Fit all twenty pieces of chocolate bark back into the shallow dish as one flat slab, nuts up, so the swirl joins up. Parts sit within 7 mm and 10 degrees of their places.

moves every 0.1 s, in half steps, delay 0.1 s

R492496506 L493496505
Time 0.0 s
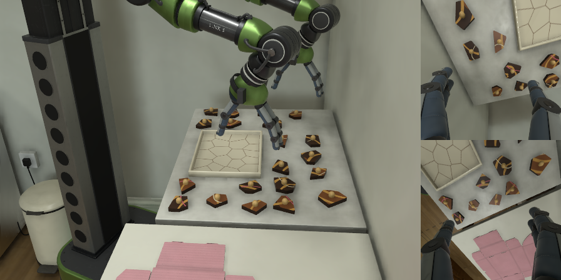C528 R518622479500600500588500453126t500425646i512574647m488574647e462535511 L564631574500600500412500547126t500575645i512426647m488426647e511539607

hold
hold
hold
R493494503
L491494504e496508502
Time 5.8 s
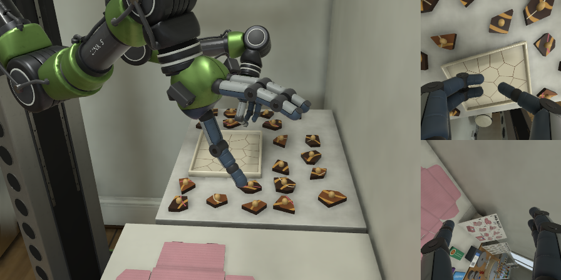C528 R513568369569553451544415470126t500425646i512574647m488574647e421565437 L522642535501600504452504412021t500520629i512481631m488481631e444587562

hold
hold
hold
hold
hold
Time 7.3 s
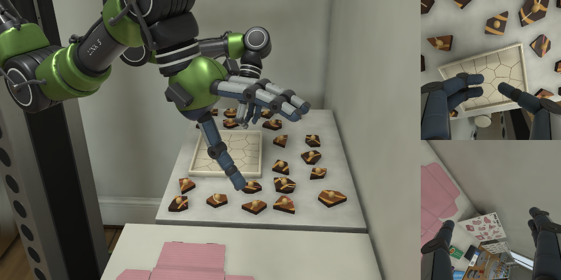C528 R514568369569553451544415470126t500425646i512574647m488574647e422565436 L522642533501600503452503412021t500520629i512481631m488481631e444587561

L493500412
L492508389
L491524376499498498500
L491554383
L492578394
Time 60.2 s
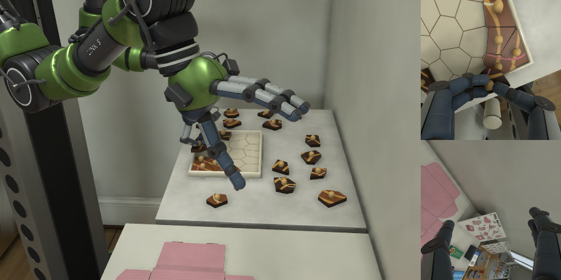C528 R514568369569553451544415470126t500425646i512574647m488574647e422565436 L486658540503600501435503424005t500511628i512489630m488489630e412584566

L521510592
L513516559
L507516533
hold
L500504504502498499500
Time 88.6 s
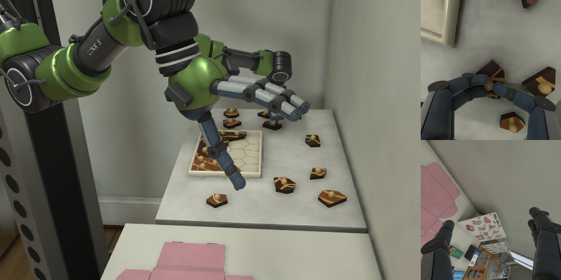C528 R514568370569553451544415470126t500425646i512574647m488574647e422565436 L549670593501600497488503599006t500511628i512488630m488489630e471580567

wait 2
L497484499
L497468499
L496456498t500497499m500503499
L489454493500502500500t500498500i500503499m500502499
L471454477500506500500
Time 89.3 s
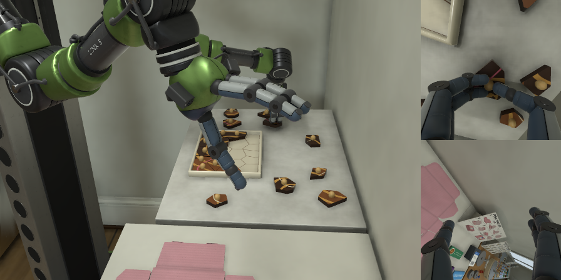C528 R514568370569553451544415470126t500425646i512574647m488574647e422565436 L549666592501600497488503599005t500511628i512489630m488489630e469581566

L451456459500510500500t500498499
L428466435500516500500
L409480418500522500500m500503499
L397492409500524500500t500497498
L393498407500526500500t500496498i500504497m500503498
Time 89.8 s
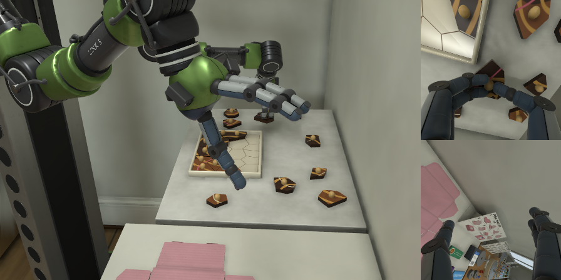C528 R514568370569553450544415470126t500425646i512574647m488574647e422565436 L539659583500600497496503600006t500511629i512489631m488489630e454585563

L392500405500526500500
L392500405498526501500i500505497m500504498
L393500407498524501500
L397500409498524501500
L408504419498522501500
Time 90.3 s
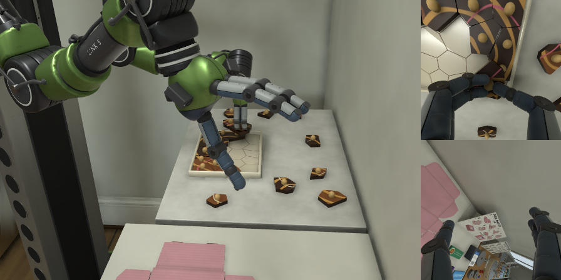C528 R514568370569553451544415470126t500425646i512574647m488574647e422565436 L515658561500600498516502599005t500511628i512489630m488489630e427587564

L423508434498518501500
L448514454498512501500
L468516472
L486514487t500497499i500504498m500503499
Lt500498499
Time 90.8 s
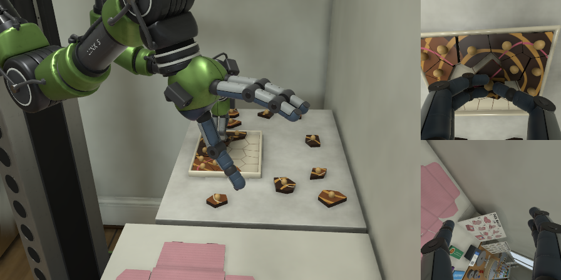C528 R513568369569553451544415470126t500425646i512574647m488574647e422565436 L502660550499600498526502596005t500511628i512489630m488489630e421585569

hold
hold
Lm500502499
hold
L498504501499502498500
L498516501500504496500
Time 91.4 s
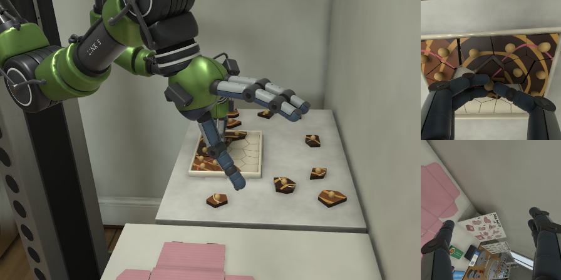C528 R514568370569553451544415470126t500425646i512574647m488574647e422565436 L502661549499600497526503596005t500512629i512489630m488489631e421585569

L497524499500504493500
L497528499
L497524502
L496520505
L494514506
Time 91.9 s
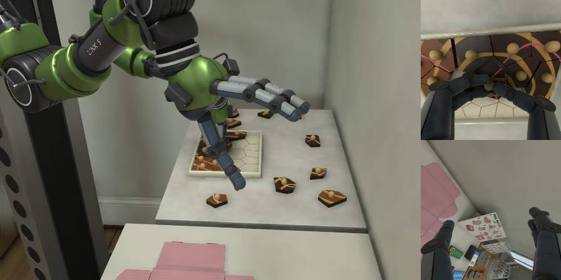C528 R514568370569553451544415470126t500425646i512574647m488574647e422565436 L502666549502600497528502596005t500512629i512489630m488489631e421585570

L494510506
L493506504
hold
hold
hold
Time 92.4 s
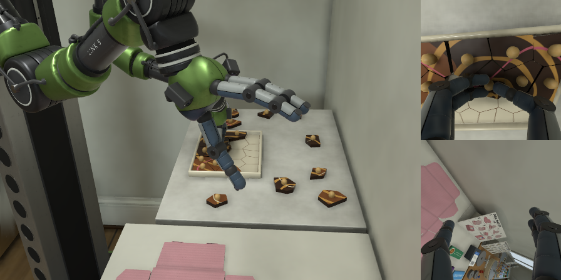C528 R514568370569553451544415470126t500425646i512574647m488574647e422565436 L501668550502600497528502596005t500512629i512489630m488489631e420585570

L498498501i500503499
Lt500499500i500501500m500501500
L498496501t500501500i500499500m500499500
L498494501t500502500i500498500m500498500
L498482501t500503500i500497500m500497500
L500468500
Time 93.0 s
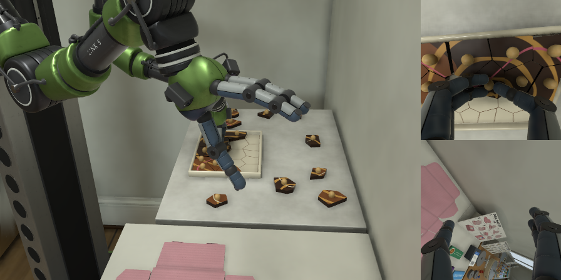C528 R514568370569553451544415470126t500425646i512574647m488574647e422565436 L501668550502600497528502596008t500513629i512488631m488488631e420585570

L501458497t500501500
L508458491t500504500i500496500m500496500
L526466469t500505501i500496500m500495500
L550478442501498502500
L570488416499498503500t500502500i500498500
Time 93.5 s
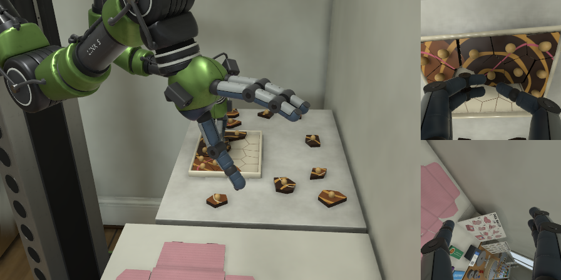C528 R513568370569553451544415470126t500425646i512574647m488574647e422565436 L503660547502600497528502596018t500518629i512483631m488483631e423586569

L581494400499496503500
L588498392
L589498389499496503500
L589498389
L590496391498496501500
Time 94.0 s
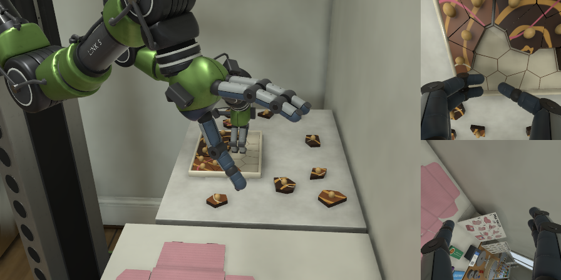C528 R514568369569553451544415470126t500425646i512574647m488574647e422565436 L519660529501600498526502596021t500520629i512482631m488481631e442587559

L590496391498496501500
L589498394498496501500
L577502405
L564506422498498501500
L542510448
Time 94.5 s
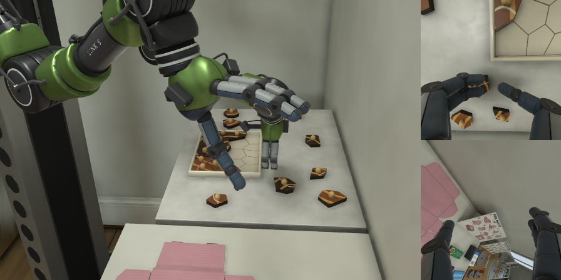C528 R514568369569553451544415470126t500425646i512574647m488574647e421565436 L538660507499600497524503597021t500520629i512482631m488481631e466579540

L524512470
L509508488
hold
L498500501
hold
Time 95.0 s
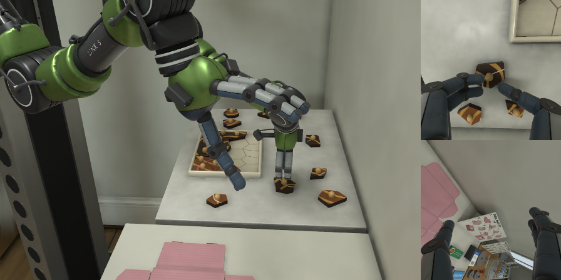C528 R513568369569553451544415470126t500425646i512574647m488574647e421565436 L544662499499600497523503597021t500520629i512482631m488481631e475573533

hold
L498518501
L498536501t500496500i500504500m500505499
L498544501t500495500i500505500m500506499
L498536501t500495500i500505500
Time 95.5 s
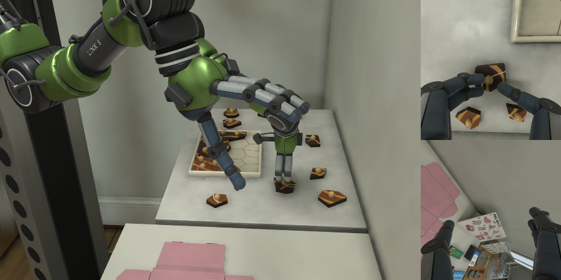C528 R514568369569553451544415470126t500425646i512574647m488574647e421565436 L544667499499600497523503597015t500517629i512484631m488485631e478571531

L498522501t500495500i500505500m500505500
Lt500495500i500505500m500505500
L497502502t500496500i500500499m500500501
Lt500501500i500501499m500500499
Lt500499499i500503498m500502498
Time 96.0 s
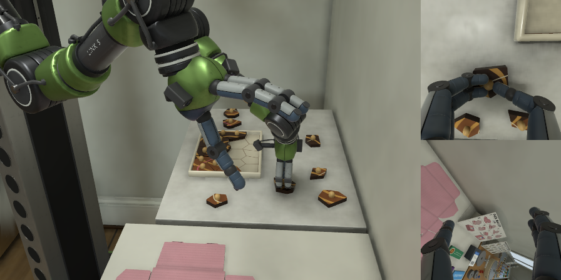C528 R513568370569553451544415470126t500425646i512574647m488574647e421565436 L544670499500600497523503597006t500511629i512487631m488488631e480569529

Lt500497498i500505498m500504498
Lt500496498m500504498
hold
hold
L498484504
L498468504
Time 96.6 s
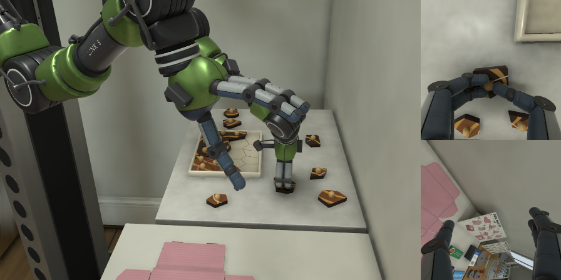C528 R513568369569553451544415470126t500425646i512574647m488574647e421565436 L544670499499600497523503597005t500511628i512488630m488489630e480569529

L497456506
L491454512500506500500
L484454532500518500500
L473456557500536500500
L459468590500554500500
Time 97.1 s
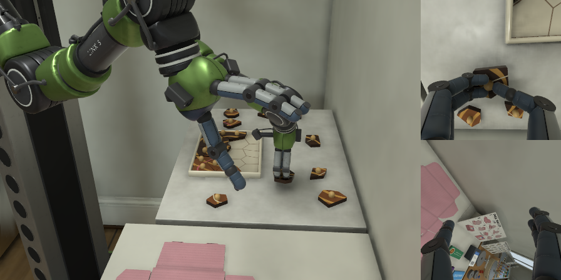C528 R514568369569553451544415470126t500425646i512574647m488574647e421565436 L543662502499600497528504596005t500511628i512488630m488489630e474575534

L447482616500570500500
L440492633502578499500
L438496637502582499500
L440498636502582499500
L440500633500582500500
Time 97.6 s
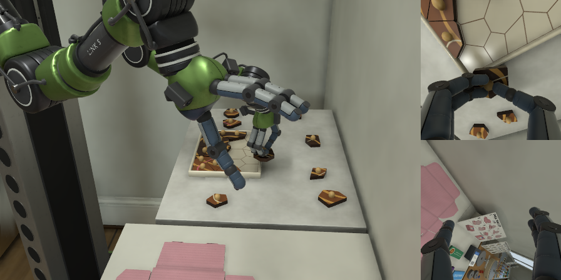C528 R513568370569553451544415470126t500425646i512574647m488574647e421565436 L532658526497600497571504570005t500511628i512488630m488489630e449586555

L440500633500582500500
L439500632499580498500
L448500618501572497500
L456504597501560497500
L471510565502540496500
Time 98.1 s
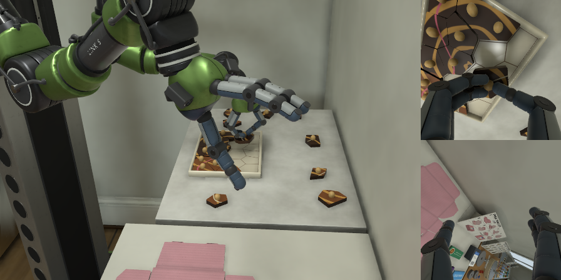C528 R513568370569553451544415470126t500425646i512574647m488574647e422565436 L519659554496600499598504518005t500511628i512488630m488489630e420586565

L482516540501524497500
hold
hold
hold
hold
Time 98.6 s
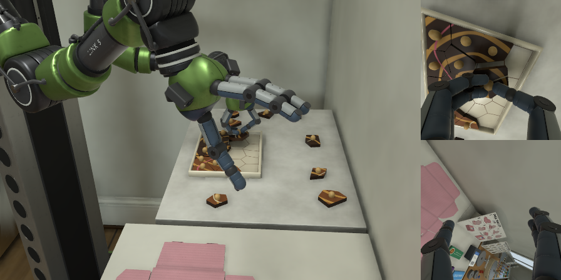C528 R514568369569553451544415470126t500425646i512574647m488574647e422565436 L517661558497600499600503507005t500511628i512488630m488489630e417585563

L498512501503502498500
L498524501507502496500
L498532501507502496500
L498528501
L497522502
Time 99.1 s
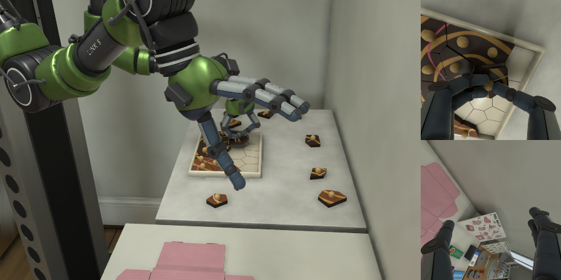C528 R514568370569553451544415470126t500425646i512574647m488574647e422565436 L517665559498600503600501506005t500511628i512488630m488489630e418585564

L497518502
L495512503
L497508502
hold
hold
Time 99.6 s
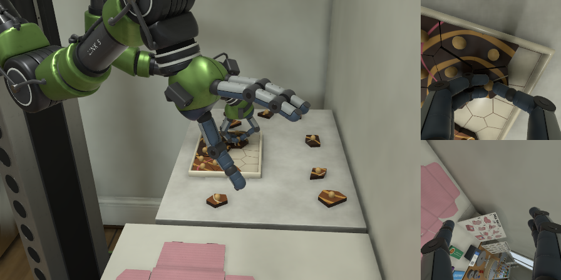C528 R514568370569553451544415470126t500425646i512574647m488574647e422565436 L517668559499600503600501506005t500511628i512488630m488489630e418585564

L498500501
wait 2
Lt500498500i500502499m500502500
L498498501t500501500i500501500m500501500
Lt500502500i500498500m500498500
L498496501t500502500
L498482501i500498500m500498500
L498468501
L503456501i500499500
L507450500500498500500t500505500i500496500m500496500
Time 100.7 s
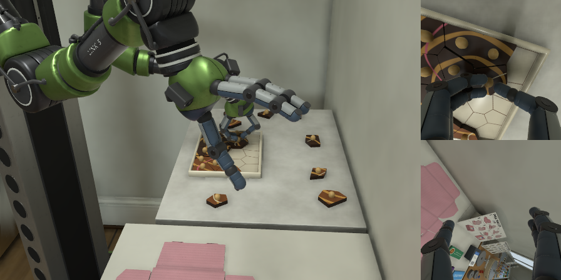C528 R514568370569553451544415470126t500425646i512574647m488574647e422565436 L517665559499600503600501506010t500513628i512486631m488487630e417585564

L522430501500494500500t500506501i500495500m500495501
L535408501500490500500
L548382503498486501500i500498500m500497500
L554368501498484501500
L557358502498484501500m500499500
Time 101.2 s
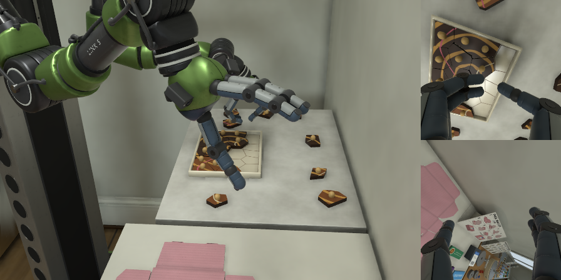C528 R514568370569553451544415470126t500425646i512574647m488574647e422565436 L523648559499600502599501512020t500519629i512482631m488482631e419585564

L561360502501482502500
L575382503499478503500
L596412503499472503500
L621448502498466501500
L640474503498462501500
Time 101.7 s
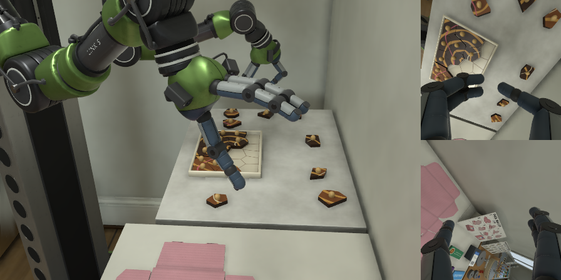C528 R513568370569553451544415470126t500425646i512574647m488574647e422565436 L541623559497600501595502530021t500519629i512481631m488481631e442587562

L652490503497458499500
L652496503497458499500
L635500503499462498500
L609504502499468498500
L573510502499478498500
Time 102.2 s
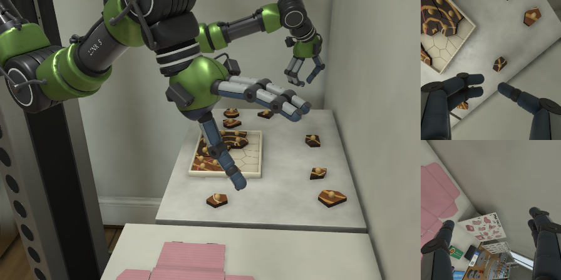C528 R514568370569553451544415470126t500425646i512574647m488574647e422565436 L569622560497600498584504553021t500519629i512481631m488481631e468581559

L540514502
L517512502
hold
hold
hold
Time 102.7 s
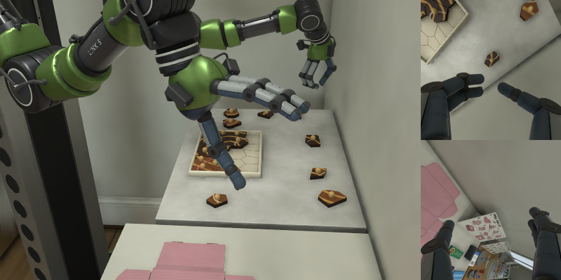C528 R514568370569553451544415470126t500425646i512574647m488574647e421565436 L577625560497600498580503559021t500519629i512481631m488481631e478577559

hold
hold
L496498500500498500500
hold
hold
L497498499
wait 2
R497502499 L497500499
